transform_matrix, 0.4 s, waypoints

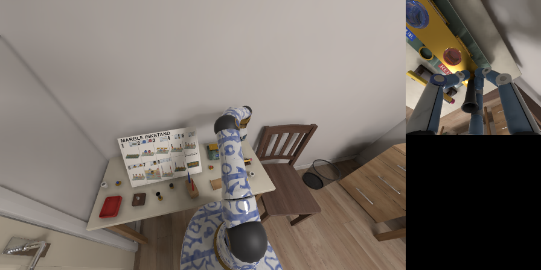R 590 -253 893, 0 1 -100, 34 -94 -1, 12, tips 0 -16 146, 15 3 147, 7 9 141. Base. Camera 20 132 1598, 69 -16 -70, -23 -97 0
matrix: 0.942 0.336 -0.004 0.590 0.336 -0.942 0.005 -0.253 -0.002 -0.006 -1.000 0.893; gripper: 0.012; thumb: 0.000 -0.016 0.146; index: 0.015 0.003 0.147; middle: 0.007 0.009 0.141
base: 0.000 0.000 0.000

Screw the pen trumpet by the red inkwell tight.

matrix: 0.966 0.260 -0.012 0.587 0.260 -0.966 0.009 -0.253 -0.009 -0.012 -1.000 0.891; gripper: 0.006; thumb: 0.000 0.001 0.137; index: -0.011 -0.006 0.131; middle: 0.016 -0.009 0.130
